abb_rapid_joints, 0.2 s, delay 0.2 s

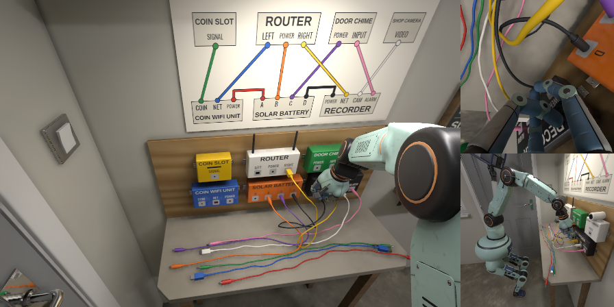R joints 22 26 89 16 39 -32, 555 -198 876, 30 -1 -95, 95 0 30, 12, tips 0 28 100, 7 -2 143, -7 -1 143. Torso joints 159. Base. Head -8 34. Camera 69 198 1428, 82 -11 -56, -13 -99 0
MoveAbsJ [21.9,25.6,89.5,15.7,39.2,-31.8], vmax, fine, tool0;
g_MoveTo 12.1;
Set_thumb [0.0,27.7,99.8];
Set_index [6.9,-1.5,143.4];
Set_middle [-7.3,-1.0,143.5];
Set_torso [159.4];
Set_base [0.0,0.0,0.0];
Set_head [-7.5,34.1];

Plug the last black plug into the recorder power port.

MoveAbsJ [22.2,24.5,91.2,16.4,38.3,-32.7], vmax, fine, tool0;
g_MoveTo 19.1;
Set_thumb [0.0,27.6,99.8];
Set_index [-13.1,1.0,132.6];
Set_middle [11.8,1.6,133.5];
Set_base [0.1,0.0,0.0];
Set_head [-7.5,34.2];
